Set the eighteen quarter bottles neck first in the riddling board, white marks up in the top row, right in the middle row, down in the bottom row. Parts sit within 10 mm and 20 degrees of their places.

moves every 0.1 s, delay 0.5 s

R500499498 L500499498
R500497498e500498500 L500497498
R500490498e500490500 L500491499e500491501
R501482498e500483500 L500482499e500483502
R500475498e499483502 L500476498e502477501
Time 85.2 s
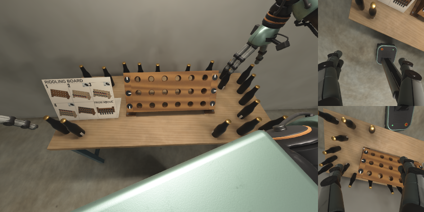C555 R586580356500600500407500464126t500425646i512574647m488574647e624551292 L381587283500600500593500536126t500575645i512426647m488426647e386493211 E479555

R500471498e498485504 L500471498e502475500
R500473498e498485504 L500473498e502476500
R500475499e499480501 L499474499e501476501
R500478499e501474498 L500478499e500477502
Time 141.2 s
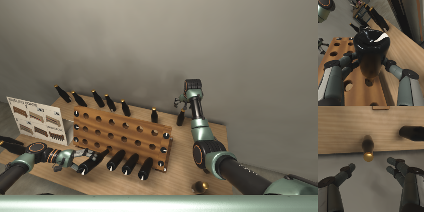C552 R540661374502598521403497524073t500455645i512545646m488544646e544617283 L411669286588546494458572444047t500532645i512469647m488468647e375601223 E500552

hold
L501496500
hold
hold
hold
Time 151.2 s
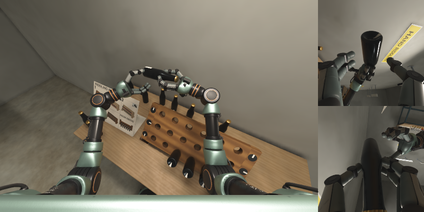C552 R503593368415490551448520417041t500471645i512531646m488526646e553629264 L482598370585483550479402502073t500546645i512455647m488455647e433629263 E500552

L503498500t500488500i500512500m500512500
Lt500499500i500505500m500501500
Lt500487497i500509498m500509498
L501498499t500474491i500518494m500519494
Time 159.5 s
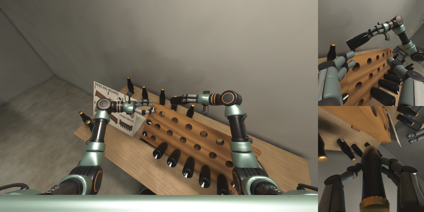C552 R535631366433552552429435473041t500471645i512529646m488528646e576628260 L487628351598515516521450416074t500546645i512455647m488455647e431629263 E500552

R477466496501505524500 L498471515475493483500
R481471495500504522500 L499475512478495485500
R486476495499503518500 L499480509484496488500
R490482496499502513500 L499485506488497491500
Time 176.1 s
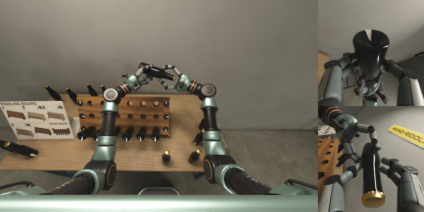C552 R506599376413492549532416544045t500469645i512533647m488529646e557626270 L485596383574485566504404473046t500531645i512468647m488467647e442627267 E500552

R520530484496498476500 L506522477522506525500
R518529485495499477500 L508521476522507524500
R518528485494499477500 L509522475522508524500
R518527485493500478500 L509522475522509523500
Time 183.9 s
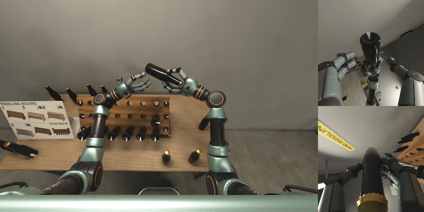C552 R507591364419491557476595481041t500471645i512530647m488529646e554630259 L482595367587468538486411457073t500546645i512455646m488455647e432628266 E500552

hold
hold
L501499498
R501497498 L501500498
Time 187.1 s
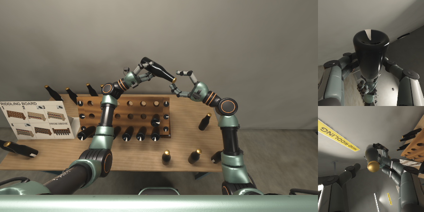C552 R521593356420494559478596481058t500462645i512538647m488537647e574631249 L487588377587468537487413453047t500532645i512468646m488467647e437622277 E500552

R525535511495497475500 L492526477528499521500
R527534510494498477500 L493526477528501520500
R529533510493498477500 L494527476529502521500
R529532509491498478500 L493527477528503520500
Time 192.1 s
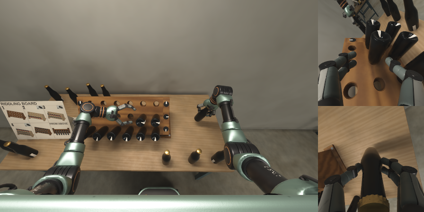C552 R571667372486596522595520476042t500471645i512530647m488529646e574619280 L455651353587545519483564425071t500545645i512457647m488456647e412624262 E500552

R471462505524486504500 L517475507472486482500
R472464502523488504500 L518476506473488482500
R471464500522489504500 L518476506473489482500
R470466496520489505500 L517476505472490482500
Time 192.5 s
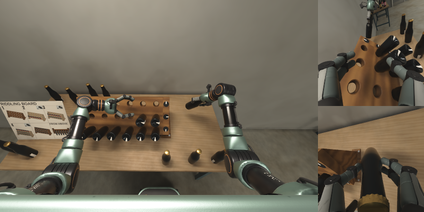C552 R557651378469583546595529512042t500471645i512530647m488529646e573622273 L459639358590536526514531406073t500545645i512456647m488455647e412624264 E500552

R469467493520490507500 L518476505472491481500
R468469490519491508500 L518476505472492481500
R467469487518491509500 L517476505472493480500
R467469485517492511500 L517476504471494480500
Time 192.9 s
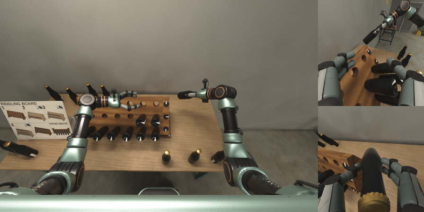C552 R545636381455562564589525538042t500471645i512530647m488529646e571626268 L467629362592524530534485407073t500545645i512455647m488455647e416625265 E500552

R469470485515493512500 L516477503472496481500
R470470483514494513500 L516476503472497480500
R472471482513495514500 L516476503472498480500
R476474483511496514500 L514478503475498482500
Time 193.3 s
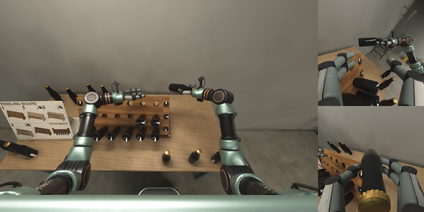C552 R531622377440538570580521557042t500471645i512530647m488529646e567629262 L474618365593511534534440427073t500545645i512455647m488455647e422626266 E500552

R480476485509497514500 L512481502478499484500
R485481487507498511500 L509485501483500487500
R490485490505498509500 L507489500488500490500
R495492494503499505500 L504493499493500495500
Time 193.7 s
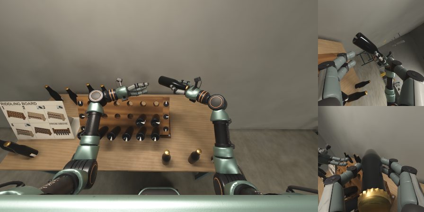C552 R518610371430512570571522567042t500471645i512530647m488529646e559631255 L481609367593499537514409461073t500545645i512455647m488455647e428626267 E500552

hold
hold
hold
hold
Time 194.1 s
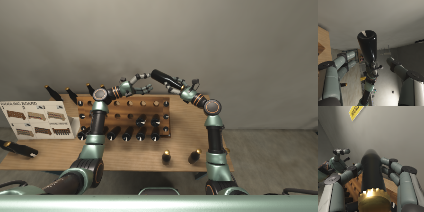C552 R511602366427493568565526572042t500471645i512530647m488529646e553632251 L485602368592491539496401486073t500545645i512455647m488455647e432627268 E500552

hold
L500500498
R500497498501500501500
hold
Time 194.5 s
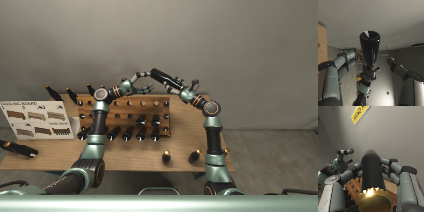C552 R511601366427492568564526572042t500471645i512530647m488529646e552632251 L486602368592490539494401489073t500545645i512455647m488455647e432627268 E500552

R500498499
hold
R499498498502500499500 L502499499
R498498497508500495500 L511498502
R498499497514501491500 L520496505
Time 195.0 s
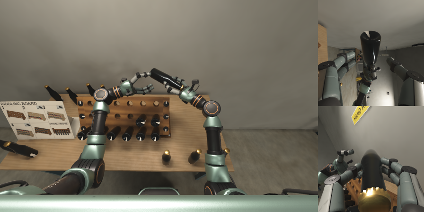C552 R511601366427491568564526572042t500471645i512530647m488529646e552632251 L486602368592490539494401489073t500545645i512455647m488455647e432627268 E500552

R499499497517502489500 L526496508
R499498496516502489500 L527496509t500495500i500504500m500504500
R499498497510502494500 L521496507t500488500i500512500m500512500
L514497504t500488500i500512500
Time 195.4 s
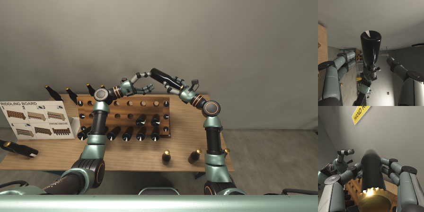C552 R510601366427491567565521573042t500471645i512530647m488529646e552632251 L487602369592490539494401489073t500545645i512455647m488455647e434626269 E500552

R499498498501500500500 L507498501t500488500i500512500m500512500
L503498500t500488500i500512500m500512500
Lt500499500i500504500m500501500
Lt500488497i500508498m500509498
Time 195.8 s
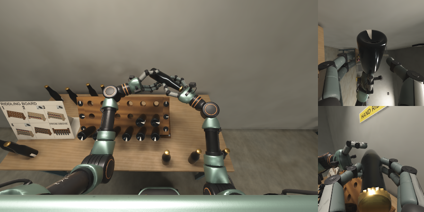C552 R509601365427488567568496573042t500471645i512530647m488529646e550633249 L497601373592490539494401489065t500541645i512459647m488459647e443625272 E500552

L501499499t500475492i500517495m500519495
Rt500524492i500479494m500479494 Lt500466486i500525492m500526492
R501499497t500509498i500493499m500493499 Lt500467487
R503498495t500499500i500501500m500501500 L499498499t500466487i500526492m500527492
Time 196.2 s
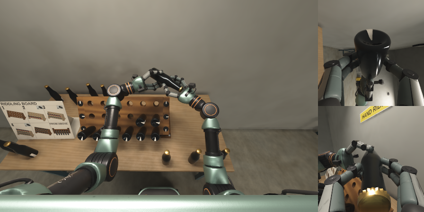C552 R510601365427487568568496573042t500471645i512530647m488529646e551633249 L499600374592490539494401489050t500534646i512468647m488467647e445624273 E500552

R510498488t500498500i500502500m500502500 L495498503m500528492
R520500480500500499500t500497500i500503500m500503500 L489498508501500500500
R530505472500499497500t500495500i500505500m500504500 L482498512503500501500
R535508468500499495500t500487500i500512500m500512500 L476499513507500503500
R531517470498497487500t500487501i500512500m500512500 L473505504517500509500
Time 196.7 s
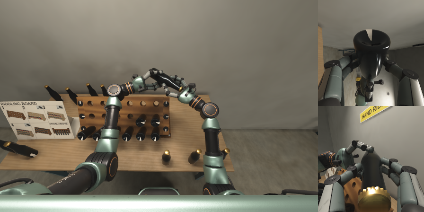C552 R510601365427487567568496573043t500470645i512531647m488530647e551633249 L500601374592490539494401489046t500532645i512469646m488467647e445624273 E500552

R524525475497496479500 L474510493526500514500
R521530480497495476500t500495500 L474514486530500517500
R518529483497495476500 L477514484531500517500
R518529484495494477500 L479514482531502517500
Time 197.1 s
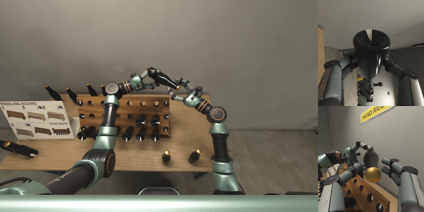C552 R519602356426490567568494573050t500466645i512534647m488534647e569633239 L494601378592491538496401486046t500531645i512469646m488467647e439621278 E500552

R519528484494495478500 L480514482531503517500
R521527484494495478500 L481515481531503517500
R522526483493495479500 L481515480531504517500
R523525483492496480500 L481514480531505517500
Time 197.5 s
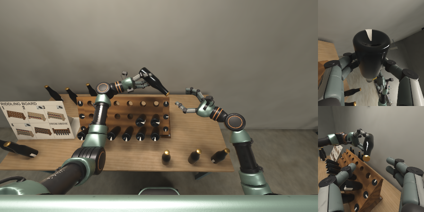C552 R530614347423514562559478578072t500455646i512544647m488544647e589628234 L483607376593496536515414451046t500531645i512469646m488467647e429622276 E500552

R525525481492496480500 L481515480531506517500
R526524481491497481500 L482515480530507516500
R529524480490497481500 L481516479531508517500
R531523479489498482500 L481516478530509517500
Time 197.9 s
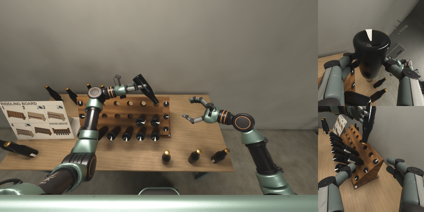C552 R538627340428543554544468584073t500454645i512544647m488544647e600622234 L475614369595505532530450419046t500531645i512469646m488467647e422624270 E500552

R533523477488499482500 L481518477530510517500
R536523474487500482500 L480521474529511517500
R540524472486501481500 L479524471528513517500
R544523469485502480500 L479528469525514516500
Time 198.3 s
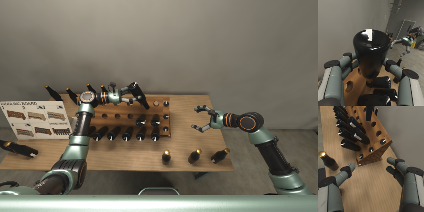C552 R549638333442568544530469590073t500454645i512544647m488544647e608616233 L467621361595515528529499404046t500531645i512469646m488467647e414624264 E500552

R546522467484503479500 L479531468522514515500
R544519469485504481500 L481533472519512514500
R539516472487505484500 L484532478516510513500
R531511477489504488500 L488528484512507510500
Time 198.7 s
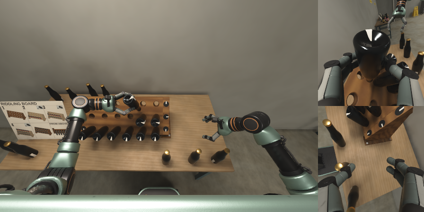C552 R565649323462588529522478595073t500454645i512544647m488544647e614610231 L458631351593528523509545411046t500531645i512469646m488467647e406624257 E500552

R523507483492503491500 L492521489509505508500
R512503491496502495500 L496511495
R504500496 L498502498
R500499498
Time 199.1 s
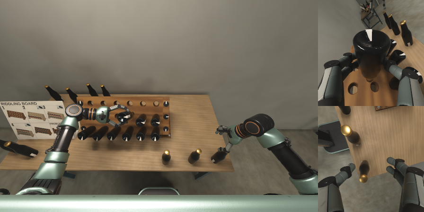C552 R584659310489599509523493597073t500454645i512544647m488544647e618606229 L450645339589541517481569430046t500532645i512469646m488467647e400623249 E500552

hold
hold
hold
hold
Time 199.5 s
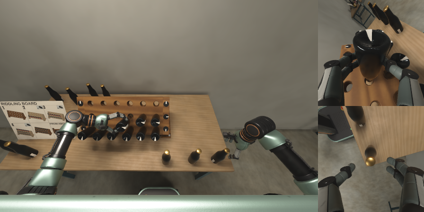C552 R592662304500600500526500596073t500454645i512544647m488544647e619605229 L447653335586548516471573439046t500532645i512469646m488467647e399623246 E500552

L500497499
hold
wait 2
R501510498 L501502503501500501500
R501522498 L502505508502500501500
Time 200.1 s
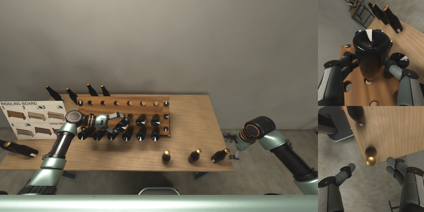C552 R592662304500600500526500596073t500454645i512544647m488544647e619605229 L447653335586548516471573438046t500532645i512469646m488467647e399623246 E500552

R501532498 L502509513
R500537499500500499500 L500513517
R500539499 L500516521
R500537499t500505500i500496499m500496500 L500518522
R500529499t500512500i500489499m500488500 L500516520
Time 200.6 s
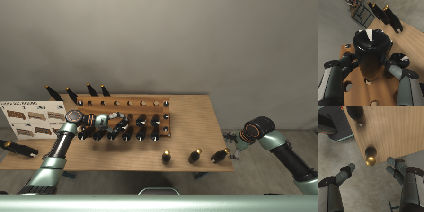C552 R592665304500600500526500596073t500454645i512544647m488544647e616609228 L447654337586548516470573439046t500532645i512469646m488467647e401624248 E500552

R500520499t500512500i500488500m500488500 L499513516
R500512498t500512500i500488500m500488500 L500508512
R500506498t500512500i500488500m500488500 L500504506
Rt500505500i500496500m500496500 L500500502
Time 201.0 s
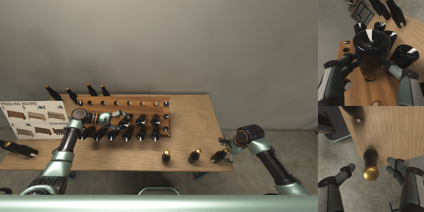C552 R592681304500600500526500596073t500454645i512544647m488544647e604619225 L448660345586548517470574440046t500532645i512469646m488467647e407625258 E500552

Rt500508498i500495499m500495499 Lt500474492i500520495m500521495
Rt500520493i500485495m500485495 L499498501t500491498i500507499m500507499
R500499500t500531487i500475492m500476492 L496496500t500501500i500499500m500499500
R499488500m500476492 L487492498t500502500i500498500m500498500
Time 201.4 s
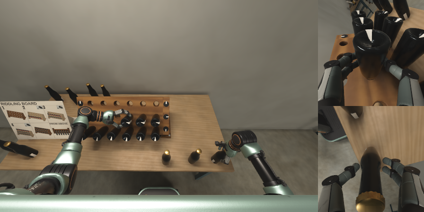C552 R592689303500600500526500596047t500467645i512532647m488532647e600621224 L448666351586548516470574439046t500532645i512469646m488468647e411623264 E500552

R496474503501502502500t500532487i500473492m500474492 L477486496t500502500i500496500m500496500
R484464512504509505500 L469479495500499501500t500502500i500496500m500495500
R472461521507516509500 L469475496498498500500t500510500i500488500m500489500
R462461528508521514500i500473491 L476471503495495499500
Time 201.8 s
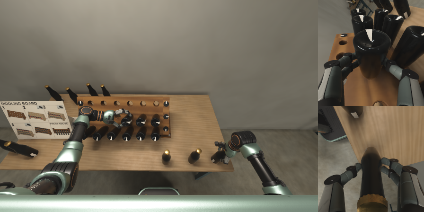C552 R592689304500600500526500596043t500470645i512530646m488530646e599622225 L447666352586548517470574439048t500533645i512469647m488467647e411623265 E500552

R457462532508525518500 L486466510492492497500
R455464534507526521500 L500465513489489493500
R456464533506527523500 L509465514486487489500
R458464530504526524500 L516469511483486486500
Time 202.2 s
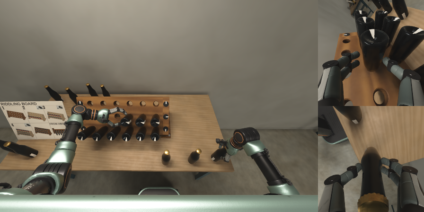C552 R588679307496600504535498594042t500471645i512530646m488529646e603619227 L438660351585549518470573439056t500537645i512465647m488464647e402620263 E500552

R458463529503526526500 L522470509480486483500
R458462528500525527500 L526472508478487481500
R461464525498523528500 L526473507477489480500
R463463525497522529500 L526474506476490479500
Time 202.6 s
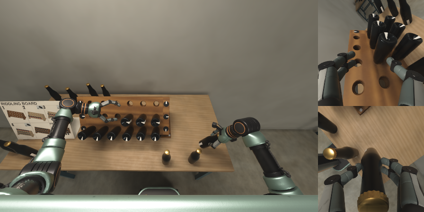C552 R570664322474595520566503575042t500471645i512530646m488529646e600622234 L434646355586546522484566427073t500546645i512455647m488455647e399617264 E500552

R465462524495521530500 L528474505475491478500
R467463522493519530500 L527476504475492478500
R469463519492517530500 L526476503475494479500
R469462518490515531500 L525476503475495479500
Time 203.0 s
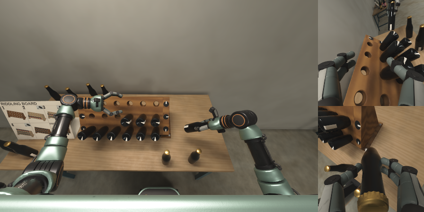C552 R551649335451580535583530547042t500471645i512530646m488529646e593626240 L444634360591532528513541410074t500546645i512455647m488455647e402619265 E500552

R470462518489514532500 L525476503475496478500
R473463517488512532500 L524477502475498478500
R474462516487511533500 L524476502475499478500
R476462515486509533500 L523476502476500479500
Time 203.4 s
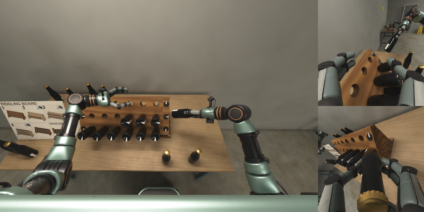C552 R536633345433559546572567518042t500471645i512530646m488529646e584629245 L455623363594513531532499405074t500546645i512455647m488455647e409622265 E500552

R477464513486507532500 L522477501477502479500
R478464512486505532500 L522476500477503479500
R479464512485503532500 L521474500478504479500
R482467511486501529500 L519476500481504481500
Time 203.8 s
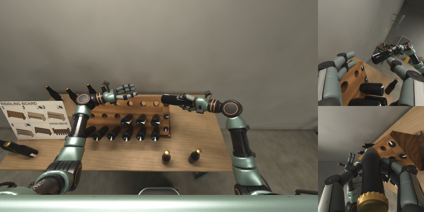C552 R523617353421533552535594493042t500471645i512530646m488529646e574631251 L466613365594495534528455415074t500546645i512455647m488455647e416625266 E500552

R484471509487500525500 L518478500484504483500
R488478505490500519500 L514483499488504487500
R492482503493500515500 L510486498491503491500
R496490501497500508500 L505491498495502495500
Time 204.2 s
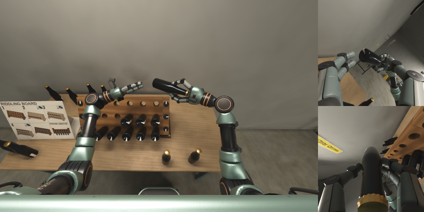C552 R513602360417507556487595470042t500471645i512530646m488529646e562631255 L475602366591479536507423436074t500546645i512455647m488455647e425627266 E500552

R498495499499500503500
R500498498500500501500
hold
hold
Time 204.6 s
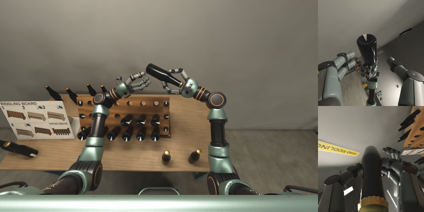C552 R507591364418489556458578454042t500471645i512530646m488529646e554631258 L482594366587467536485412455074t500546645i512455647m488455647e432627266 E500552

hold
hold
L501500498
R500498498501500501500
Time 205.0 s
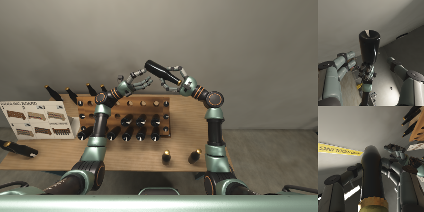C552 R507589364419487557454575452042t500471645i512530646m488529646e554631259 L483593366586465536482411458074t500546645i512455647m488455647e433627266 E500552

hold
L500499498
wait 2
B499503500
B498512500
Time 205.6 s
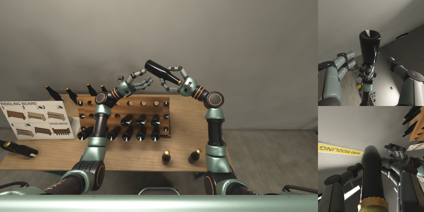C552 R507589364419486557454575453042t500471645i512530646m488529646e554631258 L483593366586465536482411458074t500546645i512455647m488455647e433627266 E500552

B495524499
B493537499
B490548499
B489556499
B488562498
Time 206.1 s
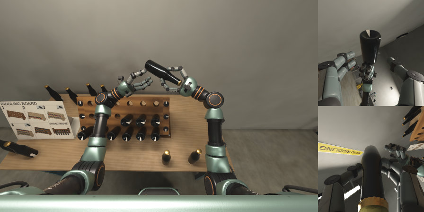C552 R506590364419486557454575453042t500471645i512530646m488529646e552631258 L482593366586466536482411458074t500546645i512455647m488455647e431627266 E500552

R500498499 B488564498
B488561498
B488559499
B489552499
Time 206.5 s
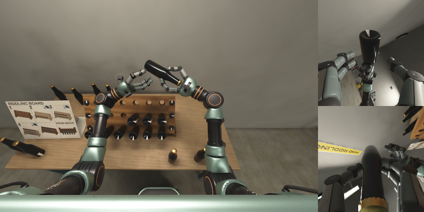C552 R506589364419486557454575453041t500471645i512530646m488529646e549631257 L482593366586465537482411458074t500546645i512455647m488455647e428627265 E500552

B491542499
B494532499
B497519499
hold
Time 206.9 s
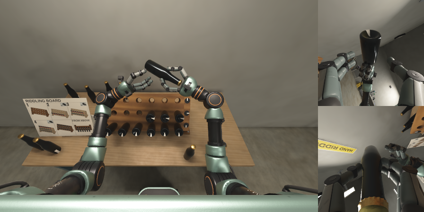C552 R507589364419486557454575453041t500471645i512530646m488529646e551631258 L483593366586465536482411458074t500546645i512455647m488455647e430627266 E500552

hold
hold
hold
hold
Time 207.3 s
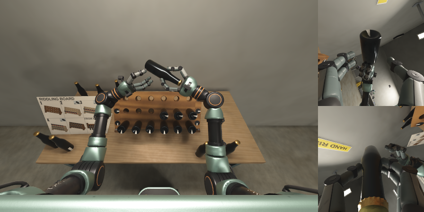C552 R507589365419486557454575453041t500471645i512530646m488529646e555631259 L483593367586465536482411458074t500546645i512455647m488455647e435627267 E500552

hold
hold
hold
hold
